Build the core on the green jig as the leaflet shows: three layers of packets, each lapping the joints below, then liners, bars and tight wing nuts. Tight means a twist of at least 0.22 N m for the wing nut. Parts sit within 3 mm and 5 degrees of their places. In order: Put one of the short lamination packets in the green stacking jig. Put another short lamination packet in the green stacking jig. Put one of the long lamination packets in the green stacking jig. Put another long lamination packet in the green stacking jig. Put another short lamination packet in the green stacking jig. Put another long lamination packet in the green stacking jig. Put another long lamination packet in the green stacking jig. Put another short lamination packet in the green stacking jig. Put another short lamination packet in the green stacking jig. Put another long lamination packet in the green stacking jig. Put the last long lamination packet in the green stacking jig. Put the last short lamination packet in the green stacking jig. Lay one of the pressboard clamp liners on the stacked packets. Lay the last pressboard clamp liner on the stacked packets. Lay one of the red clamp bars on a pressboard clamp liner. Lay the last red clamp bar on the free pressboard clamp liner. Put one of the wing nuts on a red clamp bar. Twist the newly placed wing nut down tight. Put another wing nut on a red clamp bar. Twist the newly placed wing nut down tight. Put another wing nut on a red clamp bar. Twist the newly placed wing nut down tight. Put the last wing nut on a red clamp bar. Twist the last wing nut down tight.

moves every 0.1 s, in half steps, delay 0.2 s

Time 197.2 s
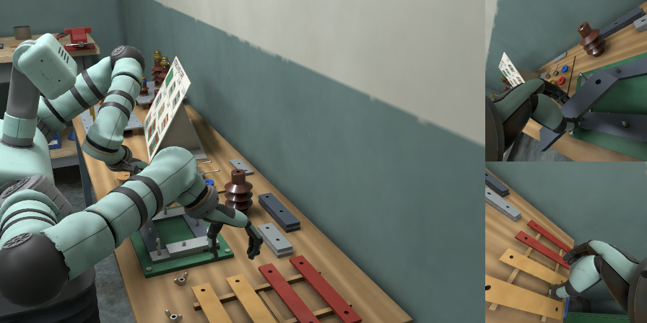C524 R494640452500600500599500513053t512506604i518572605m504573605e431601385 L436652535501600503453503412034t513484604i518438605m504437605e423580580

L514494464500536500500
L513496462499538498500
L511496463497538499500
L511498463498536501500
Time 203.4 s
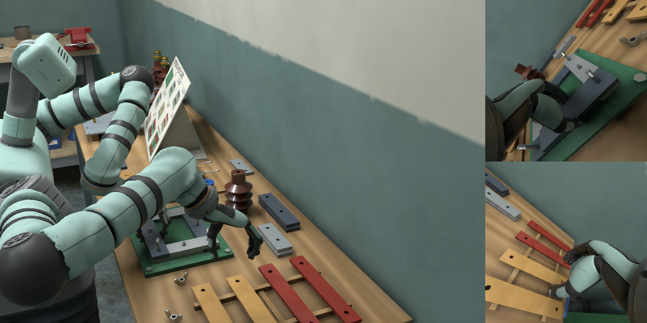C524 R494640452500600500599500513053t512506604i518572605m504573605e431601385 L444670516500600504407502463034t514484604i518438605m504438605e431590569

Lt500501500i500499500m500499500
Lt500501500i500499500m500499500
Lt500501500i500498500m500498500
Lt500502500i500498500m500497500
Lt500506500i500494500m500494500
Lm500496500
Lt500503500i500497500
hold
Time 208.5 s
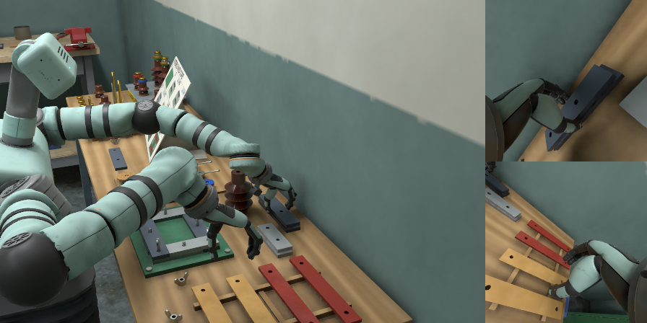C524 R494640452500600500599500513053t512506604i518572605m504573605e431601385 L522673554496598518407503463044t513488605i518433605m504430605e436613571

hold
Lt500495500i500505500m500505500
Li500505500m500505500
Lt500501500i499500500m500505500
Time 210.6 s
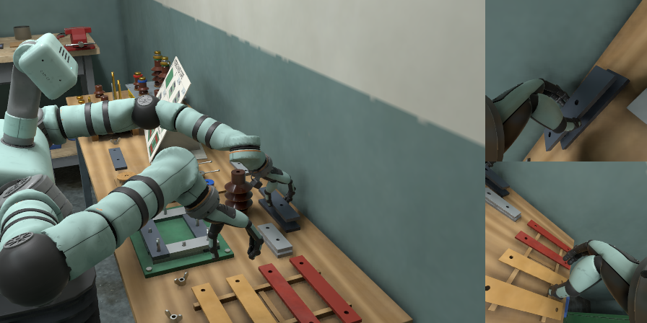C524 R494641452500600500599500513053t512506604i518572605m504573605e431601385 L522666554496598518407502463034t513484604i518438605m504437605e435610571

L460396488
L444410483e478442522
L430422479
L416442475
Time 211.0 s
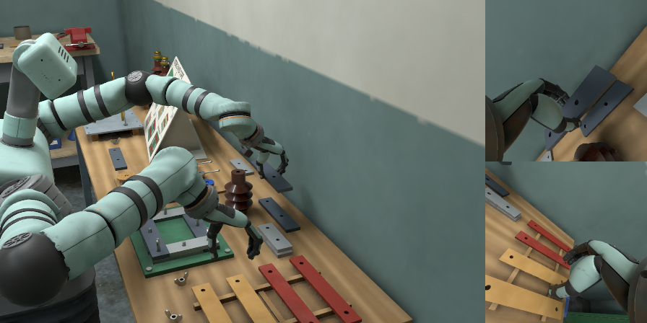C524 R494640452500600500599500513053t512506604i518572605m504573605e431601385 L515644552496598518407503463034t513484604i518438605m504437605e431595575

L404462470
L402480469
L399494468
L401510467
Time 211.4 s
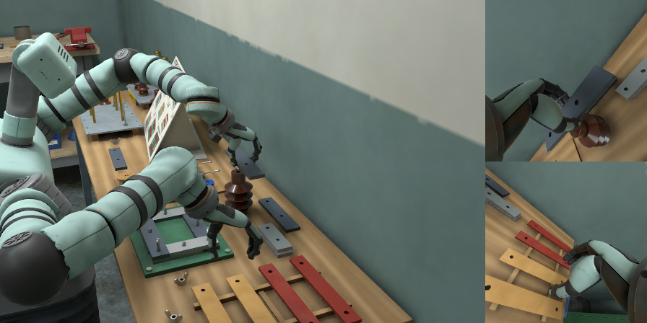C524 R494640452500600500599500513053t512506604i518572605m504573605e431601385 L497635546497598518407504464034t513484604i518438605m504438605e424582582

L406524470
L416544475
L430562479
L455568485
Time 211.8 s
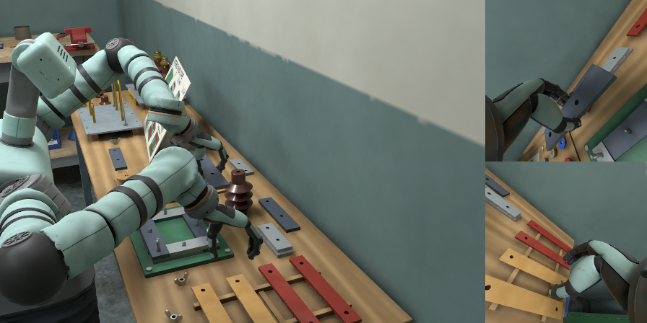C524 R494640452500600500599500513053t512506604i518572605m504573605e431601385 L476639539497598518407504464034t513484604i518438605m504438605e419575585

L476564491e525538494
L487548498e522538497
L494530500e514524498
L496512499e507514502
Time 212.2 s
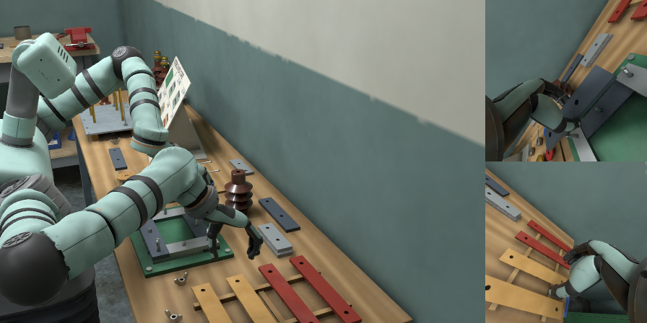C524 R494641452500600500599500513053t512506604i518572605m504573605e431601385 L468655536496598518407503463034t513484604i518438605m504438605e423581584

Le503508503
hold
hold
L497494503497500499500t503473491
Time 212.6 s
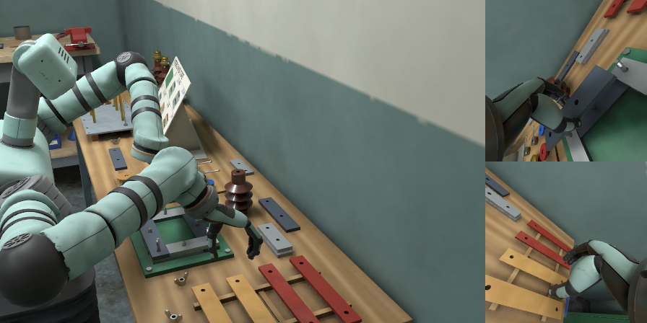C524 R494640452500600500599500513053t512506604i518572605m504573605e431601385 L468658536496598518407503463034t513484604i518438605m504438605e424584584

hold
L497494503497500499500
L496498501
L496500501
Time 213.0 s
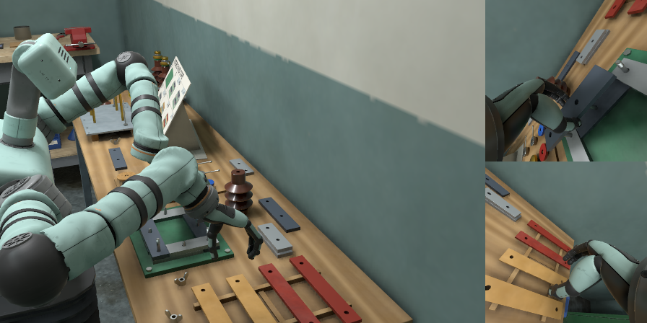C524 R494640452500600500599500513053t512506604i518572605m504573605e431601385 L468658536496599516407503463034t513484604i518438605m504438605e424584585

L498502501
L498506501
L498510501
L496510501
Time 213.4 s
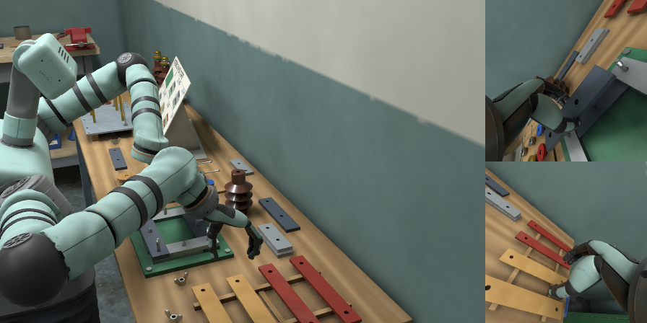C524 R494640452500600500599500513053t512506604i518572605m504573605e431601385 L468660536496599516407503463034t513484604i518438605m504438605e424585585

L496506501
L498502501
L497500499
L496498499
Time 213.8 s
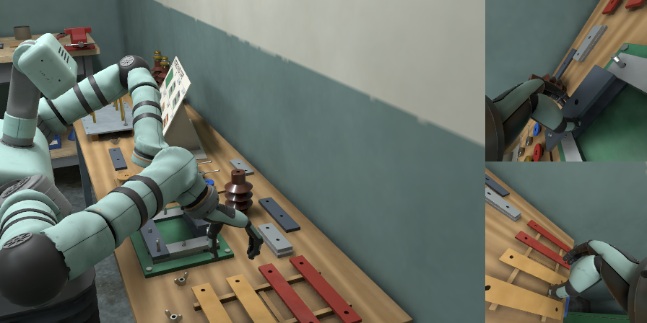C524 R494640452500600500599500513053t512506604i518572605m504573605e431601385 L468663537496599516407502463034t513484604i518438605m504438605e425587585

L496496501
hold
hold
L496500501
L496506501500502500500
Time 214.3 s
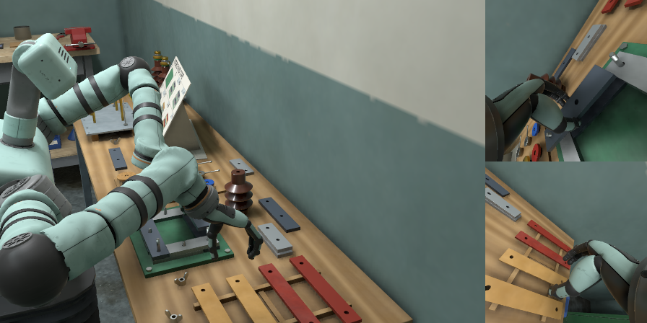C524 R494640452500600500599500513053t512506604i518572605m504573605e431601385 L468664536496599516407503463034t513484604i518438605m504438605e426587585

L498508501
L498508501
L496510501
L496510501
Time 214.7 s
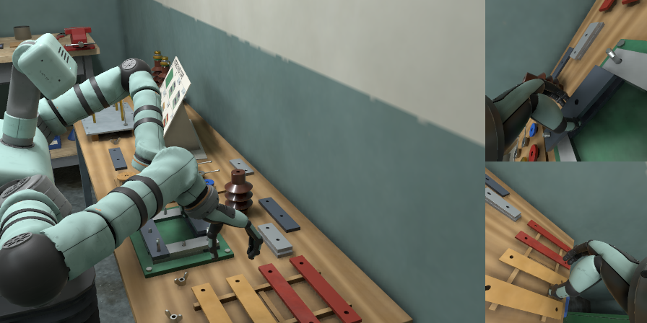C524 R494640452500600500599500513053t512506604i518572605m504573605e431601385 L468666537496599516407502464034t514484604i518438605m504438605e426589585

L498508501
L498504501
L496500501
hold
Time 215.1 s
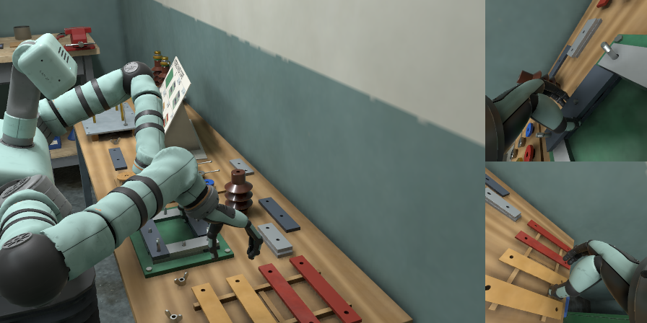C524 R494640452500600500599500513053t512506604i518572605m504573605e431601385 L468669537496599516407502464034t514484604i518438605m504438605e427591584

hold
L498490501
L498486501
L496482501
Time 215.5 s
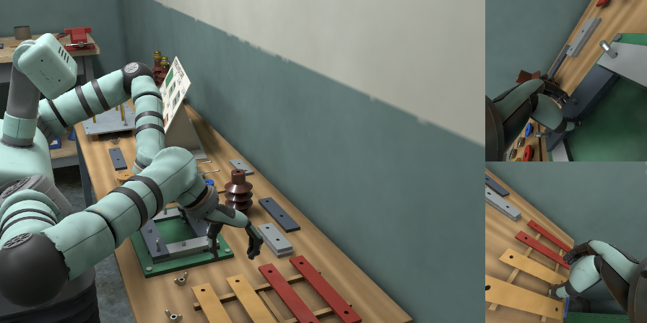C524 R494640452500600500599500513053t512506604i518572605m504573605e431601385 L468670537496599516407502464034t514484604i518438605m504438605e428591584

L496482501
L498484501t501473492
L498486501
L496488501
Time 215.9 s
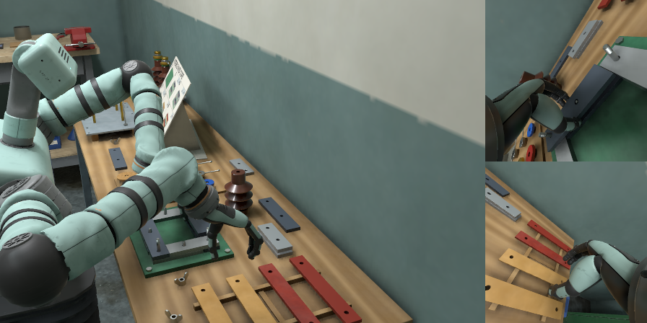C524 R494640452500600500599500513053t512506604i518572605m504573605e431601385 L468668537496599516407502464034t514484604i518438605m504438605e427590585

hold
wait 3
L498494501
L498496501503500501500
hold
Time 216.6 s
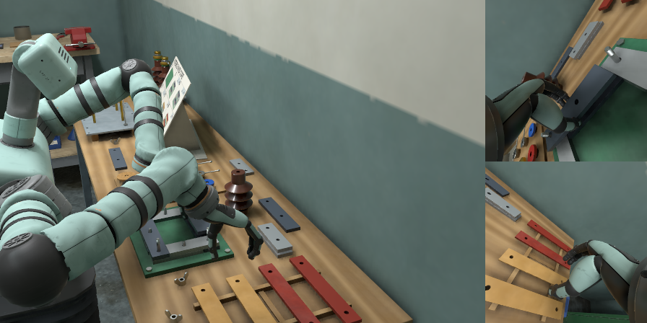C524 R494640452500600500599500513053t512506604i518572605m504573605e431601385 L468667537496599516407502464034t514484604i518438605m504438605e427589585

L496496501
L496500501
L496502501
L498502501
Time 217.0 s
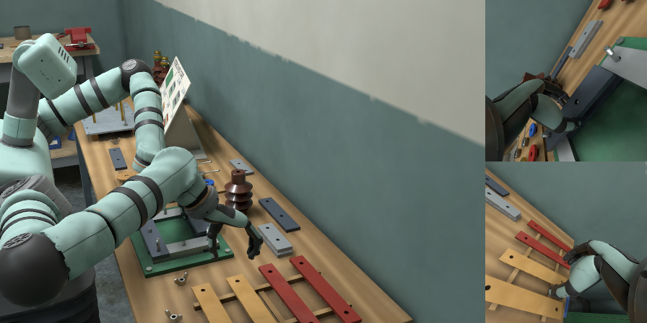C524 R494640452500600500599500513053t512506604i518572605m504573605e431601385 L468667537496598517407502464034t514484604i518438605m504438605e427589584

L498502501
L496502501
L496502501
hold
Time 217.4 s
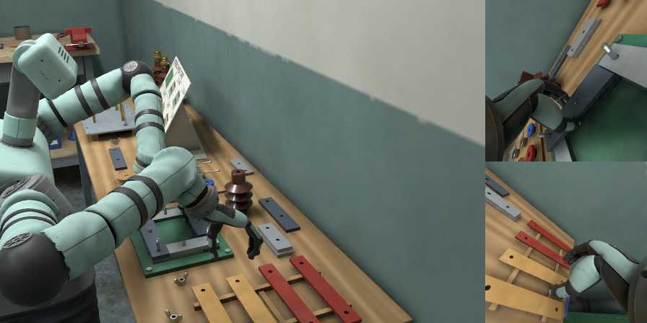C524 R494640452500600500599500513053t512506604i518572605m504573605e431601385 L468669537496598517407502464034t514484604i518438605m504438605e427590584

hold
hold
L496490501
L496486501
L498484501
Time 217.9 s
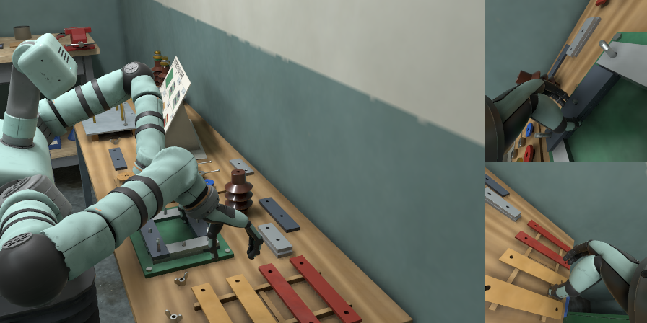C524 R494640452500600500599500513053t512506604i518572605m504573605e431601385 L468670537496598517407502464034t514484604i518438605m504438605e428591584

L498484501
L496484501
L496484501
hold
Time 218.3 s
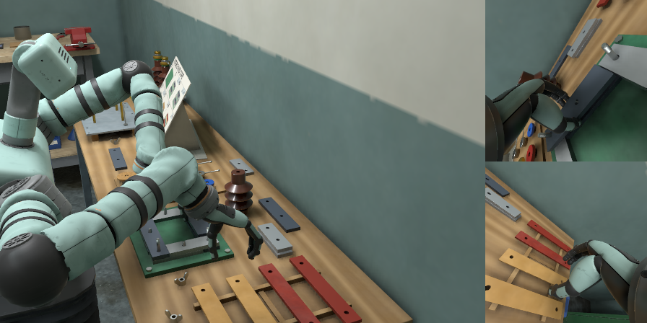C524 R494640452500600500599500513053t512506604i518572605m504573605e431601385 L468668537496598517407502464034t514484604i518438605m504438605e427590584

Lt500473492
hold
hold
L499494503503502501500
L499494503503504503500
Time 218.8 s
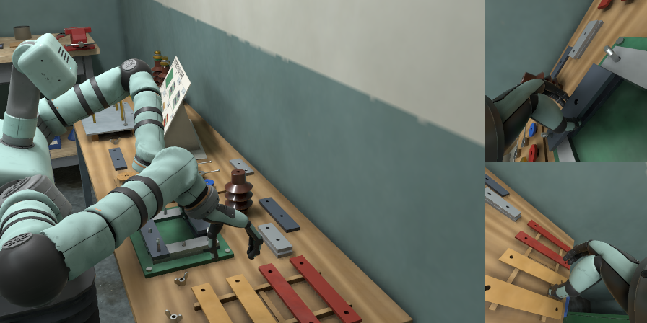C524 R494640452500600500599500513053t512506604i518572605m504573605e431601385 L468667537496598517407502464034t513484604i518438605m504438605e427589584

L496496501
L497498503
L499500503
L498500501
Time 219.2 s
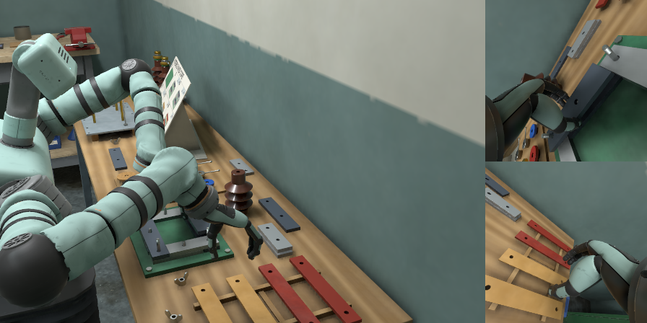C524 R494640452500600500599500513053t512506604i518572605m504573605e431601385 L468667537494598518406501466034t514484604i518438605m504438605e427589584

L496502501
L496504501
L498504501
L499502503
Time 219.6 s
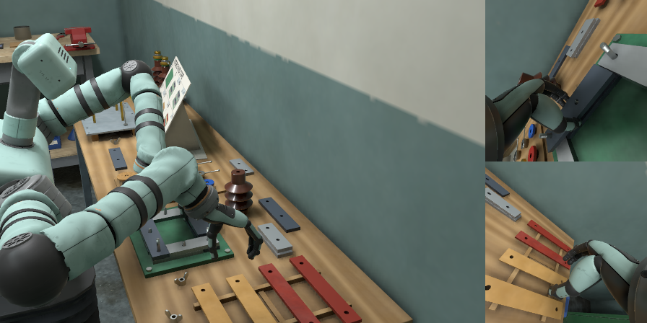C524 R494640452500600500599500513053t512506604i518572605m504573605e431601385 L468668537494598518406501466034t514484604i518438605m504438605e427590583

hold
hold
L496498501t499479495i499514497m500506498
Lt500493499i500505499m500502499
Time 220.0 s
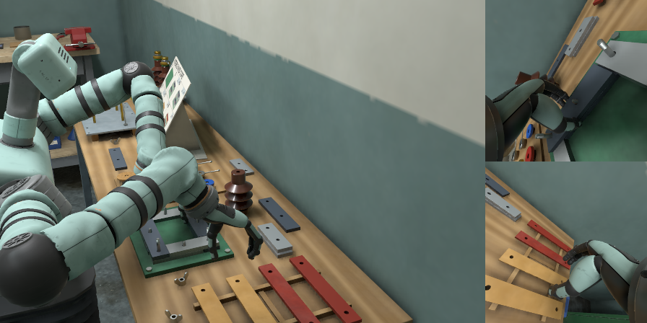C524 R494640452500600500599500513053t512506604i518572605m504573605e431601385 L468670537495598518406501466034t514484604i518438605m504438605e428590583

Lt500501500i500499500m500499500
Lt500501500i500499500m500499500
Lt500502500i500498500m500498500
Lt500502500i500498500m500498500
Lt500506500i500495500m500494500
Lt499505500i500494500m500495500
Lt499503500i500497500m500497500
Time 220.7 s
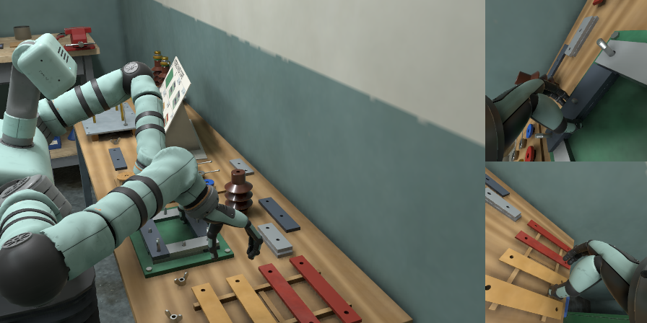C524 R494640452500600500599500513053t512506604i518572605m504573605e431601385 L468670537495598518406501466040t514487604i518435605m504435605e428591583

Lt499500500
L499494503t499502500i500498500m500498500
L499472503t500503500i500497500m500497500
L497446503499498498500
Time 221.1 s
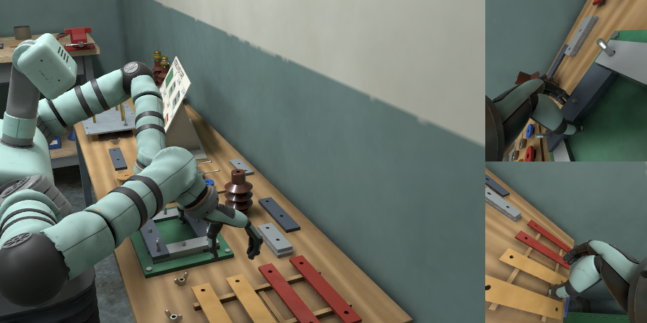C524 R494640452500600500599500513053t512506604i518572605m504573605e431601385 L468670537494598518406501466048t513491604i518431605m504431605e428591583

L491422511497494499500
L486408521496494499500
L479408538496494499500e453458549
L472416555496492499500
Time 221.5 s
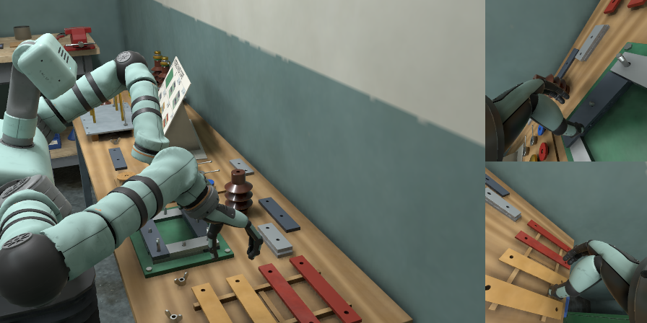C524 R494640452500600500599500513053t512506604i518572605m504573605e431601385 L467657538495598517407501463053t513494605i518428605m504428605e424584585

L464430569496492499500
L458442579496492499500
L456456586497492499500
L454468591497492499500
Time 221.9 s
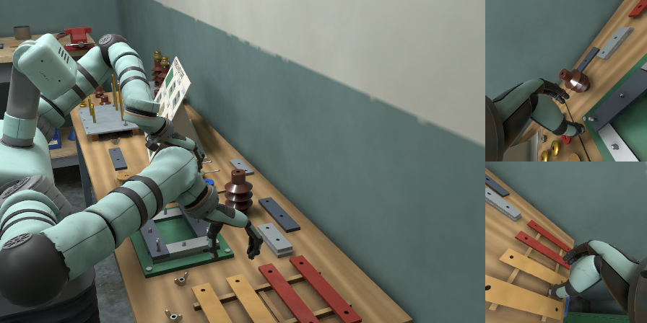C524 R494640452500600500599500513053t512506604i518572605m504573605e431601385 L461641551495599513409501459054t513494604i518428605m504428605e411575598

L453478593496492499500
L453486593496492499500
L451492596497492499500
L451496596497490499500
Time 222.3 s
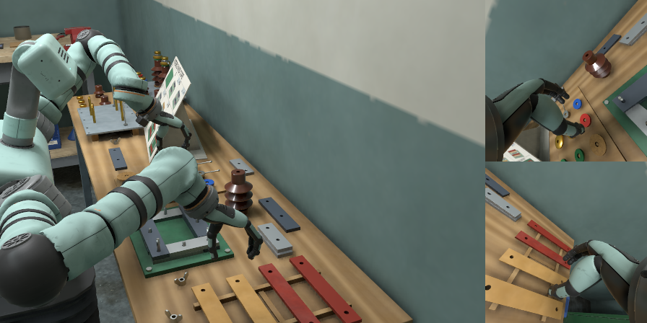C524 R494640452500600500599500513053t512506604i518572605m504573605e431601385 L451635571497600509411501454054t513494604i518428605m504428605e392574615

L451496594496490499500
L451498594496492499500
L451498594497492499500
L453498595497492499500
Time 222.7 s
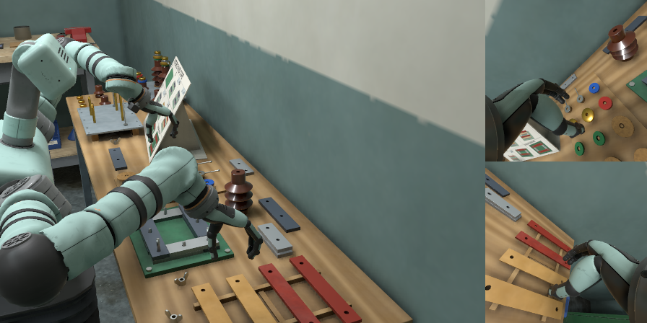C524 R494640452500600500599500513053t512506604i518572605m504573605e431601385 L441634591498600505415500448054t513494604i518428605m504428605e369582627

L453500593497492499500
L454502591497492499500
L458510579497494499500
L467518561499494498500
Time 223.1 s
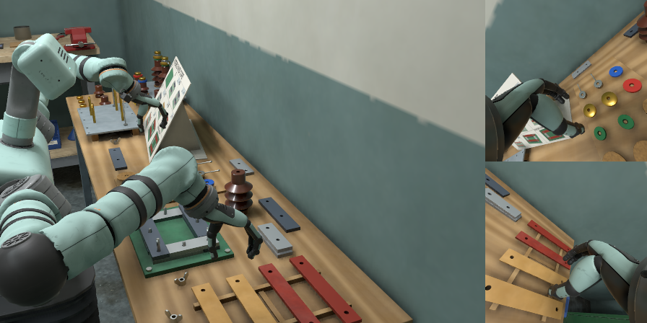C524 R494640452500600500599500513053t512506604i518572605m504573605e431601385 L430634612499600501418500443054t513494604i518428605m504428605e346593631

L480522536499496498500
L492522513500498500500
L497514503
hold
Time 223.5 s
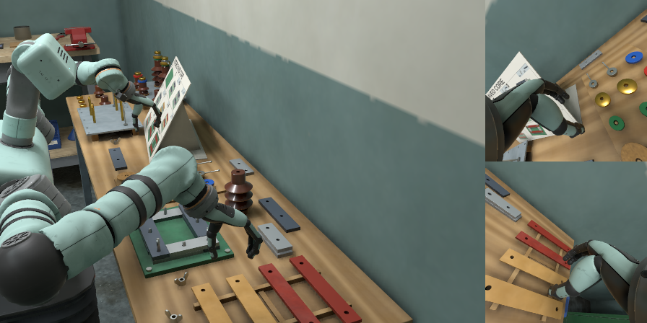C524 R494640452500600500599500513053t512506604i518572605m504573605e431601385 L425639623500600500419500441054t513494604i518428605m504428605e333600629

hold
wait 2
L499498498
L501498497
L501496497
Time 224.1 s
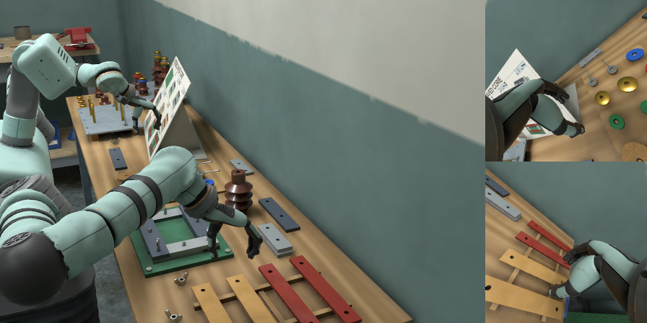C524 R494640452500600500599500513053t512506604i518572605m504573605e431601385 L424640623500600500420500440054t513494604i518428605m504428605e333600629

L499496498
hold
hold
hold
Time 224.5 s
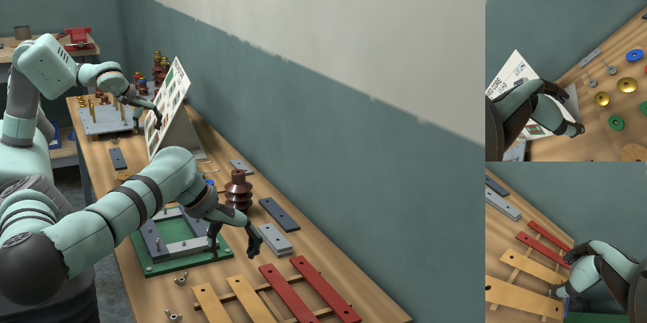C524 R494640452500600500599500513053t512506604i518572605m504573605e431601385 L425640623500600500420500441054t513494604i518428605m504428605e334600629

R495498504505500503500
R491500511513502506500
R485502520518506511500
R480502528526510517500
R474502538534512520500
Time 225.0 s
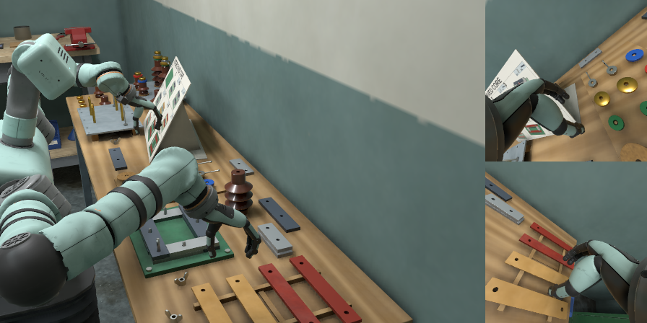C524 R493641454497600506599503511053t512506604i518572605m504573605e431602385 L425640623500600500420500441054t513494604i518428605m504428605e334600629

R468498544542514526500e498494501
R464492552550520532500e496492499
R464484556555526539500e498494501
R463474560562532547500e498496501
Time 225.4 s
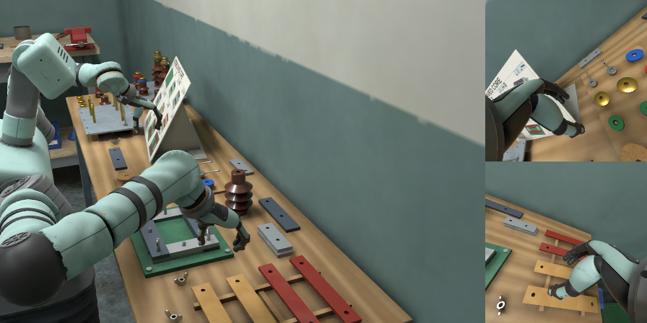C524 R486641464482592535598518504053t512506604i518572605m504573605e431601385 L425640623500600500420500441054t513494604i518428605m504428605e334600629

R467462561567538556500e496496499
R473448559571542563500e493494498
R484438554574548571500e496496499
R498428545575554581500e496494499
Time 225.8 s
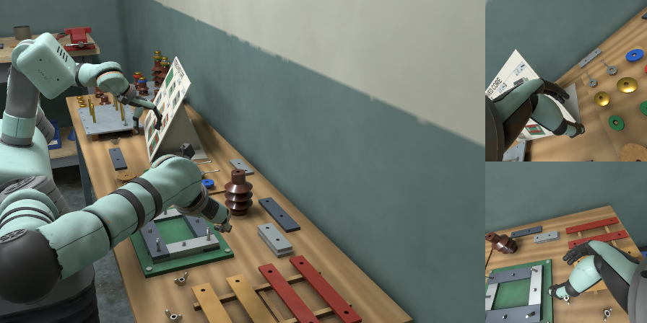C524 R479634479468555577584554496053t512506604i518572605m504573605e430600384 L425641623500600500420500440054t513494604i518428605m504428605e334599629

R513424534575558589500e496492501
R532426519575562595500e496492501
R549432503575566602500e496492501
R562446484577568607500e494492500
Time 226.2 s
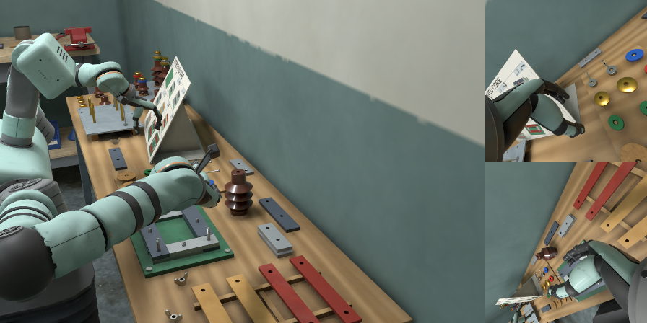C524 R481616489494489599536593513053t512506605i518572605m504573605e428599384 L425640623500600500420500441054t513494604i518428605m504428605e334599629

R570464469576568610500e496492501
R574486455575568612500
R570508444575568612500
R560532438572570611500
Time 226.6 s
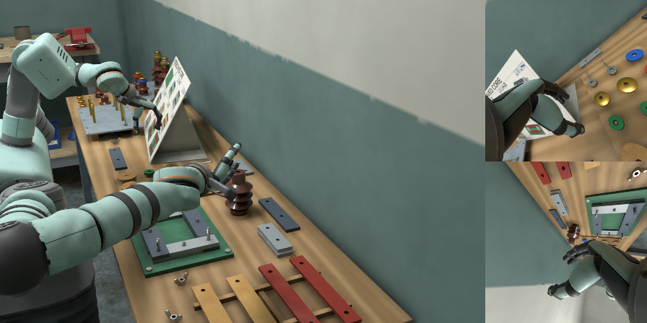C524 R498606484564463567479576562053t512506605i518572605m504573605e427597384 L425640623500600500420500440054t513494604i518428605m504428605e334599629

R547548436569570608500
R531558435565570603500
R516558438563570597500
R500552443560570588500
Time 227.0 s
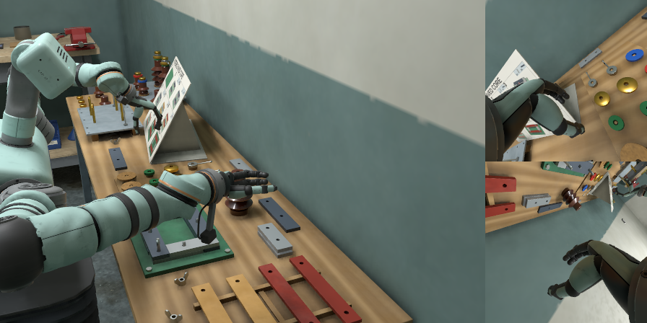C524 R511616469598515513486510598053t512506604i518572605m504573605e426595385 L425640623500600500420500440054t513494604i518428605m504428605e334599629

R488546451553568579500
R477540461547564573500
R469534470540560565500
R465528478536554558500
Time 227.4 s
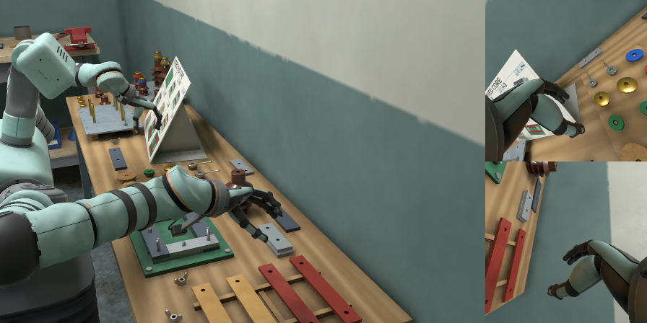C524 R510630456567573488543475587053t512506605i518572605m504573605e425594385 L425640623500600500420500440054t513494605i518428605m504428605e334599629

R461524483529546551500
R460518488524540547500
R464512493519534538500e506506500
R469510495514526531500
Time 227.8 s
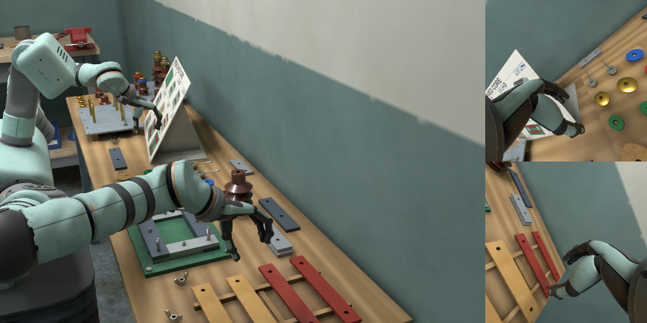C524 R501638452525596492581484556053t512506605i518572605m504573605e424593385 L425640623500600500420500440054t513494604i518428605m504428605e334599629

R476506497510520524500
R482502497506514517500
R489500497503506510500
hold
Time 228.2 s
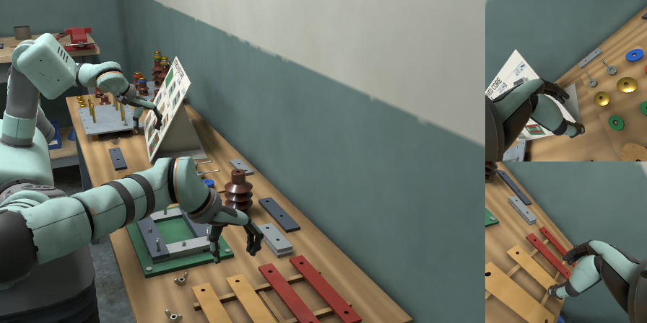C524 R494640451502600499592498539053t512506605i518572605m504573605e424593385 L425640623500600500420500440054t513494604i518428605m504428605e334600629

hold
R501498504
R507500523
R516504548
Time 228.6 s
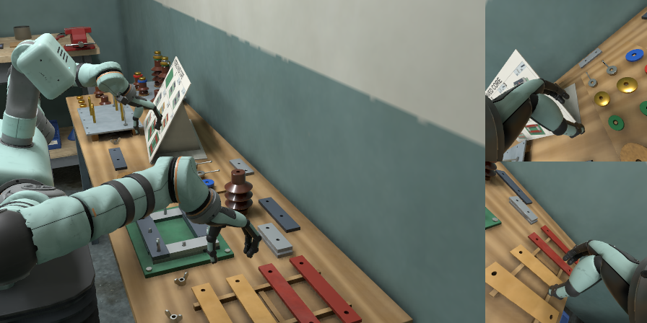C524 R494640451500600500593500537053t512506605i518572605m504573605e424593385 L425640623500600500420500440054t513494604i518428605m504428605e334600629

R524510574
R530514593
R533516601
R534514603
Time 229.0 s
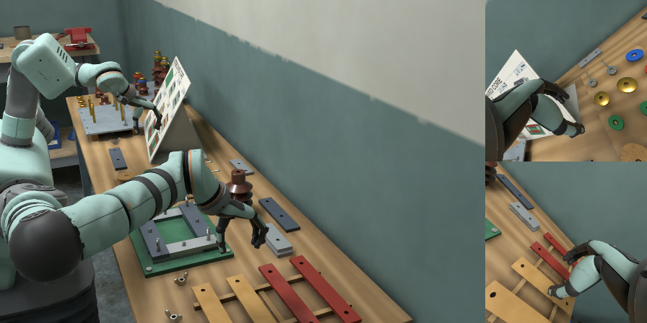C524 R498643464499600500593501537053t512506605i518572605m504573605e436595389 L425640623500600500420500440054t513494604i518428605m504428605e334600629

R533514601e596528580
R533514601e585520586
R533514601e574524592
R533516601
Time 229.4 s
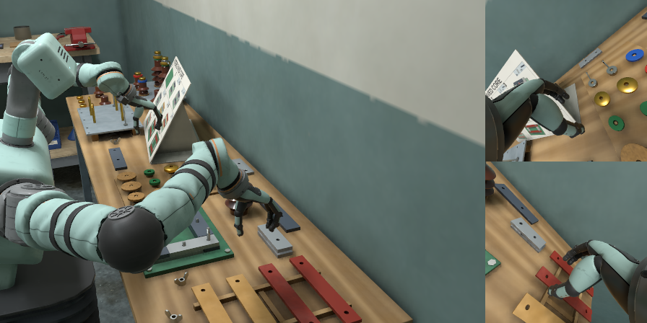C524 R506647486499600500593501537053t512506605i518572605m504573605e459602404 L425640623500600500420500441054t513494604i518428605m504428605e333599629

R532520599
R531526595
R525536578
R518542555
